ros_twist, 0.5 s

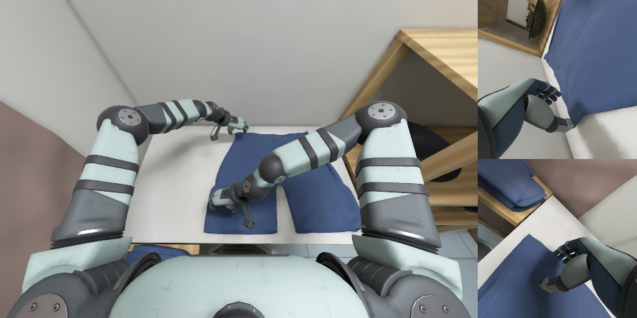R 277 53 64, -10 0 -100, 20 98 -2, 51, tips 13 8 104, 18 71 105, 4 71 105, -10 72 102. L 633 6 65, 29 -2 -96, -10 99 -5, 50, tips 13 -8 105, 17 -70 105, 4 -71 105, -10 -72 102. Base. Head 0 57. Camera 125 0 629, 54 0 -84, 0 -100 0

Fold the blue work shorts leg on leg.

right_twist: {linear: {x: -0.077, y: 0.084, z: -0.019}, angular: {x: 0.03, y: 0.02, z: 0.35}}
right_gripper: {position: 0.050}
right_thumb: {thumb_x: 0.000, thumb_y: 0.000, thumb_z: 0.000}
right_index: {index_x: 0.000, index_y: 0.000, index_z: 0.000}
right_middle: {middle_x: 0.000, middle_y: -0.003, middle_z: 0.000}
right_ring: {ring_x: 0.000, ring_y: 0.000, ring_z: 0.000}
left_twist: {linear: {x: -0.002, y: -0.018, z: -0.014}, angular: {x: 0.04, y: -0.07, z: -0.21}}
left_gripper: {position: 0.051}
left_thumb: {thumb_x: 0.000, thumb_y: 0.000, thumb_z: 0.000}
left_index: {index_x: 0.000, index_y: 0.000, index_z: 0.000}
left_middle: {middle_x: 0.000, middle_y: 0.000, middle_z: 0.000}
left_ring: {ring_x: 0.000, ring_y: 0.003, ring_z: 0.000}
cmd_vel: {linear: {x: 0.000, y: 0.000}, angular: {z: 0.000}}
head: {pan: 0.00, tilt: 0.00}
